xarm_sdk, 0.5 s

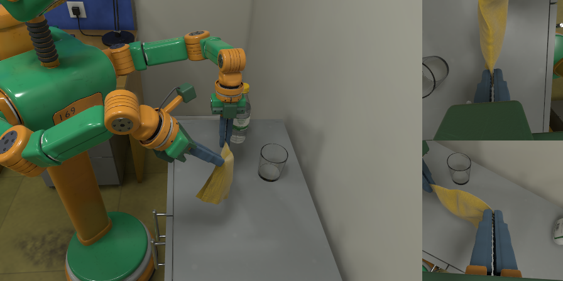R 505 84 272, 36 63 -69, 91 -39 13, 2. L 417 234 156, 10 -11 -99, -69 -72 1, 3. Camera 761 -264 738, -45 57 -69, 76 65 5
right.set_servo_cartesian([504.6, 84.0, 272.4, 169.7, -45.3, 74.3])
right.set_gripper_position(20)
left.set_servo_cartesian([417.2, 233.6, 156.1, 179.4, -8.5, -43.6])
left.set_gripper_position(31)

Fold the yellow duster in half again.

right.set_servo_cartesian([499.2, 113.1, 223.7, 173.9, -50.9, 78.5])
right.set_gripper_position(36)
left.set_servo_cartesian([424.7, 299.0, 154.1, 179.9, 8.0, -59.2])
left.set_gripper_position(60)
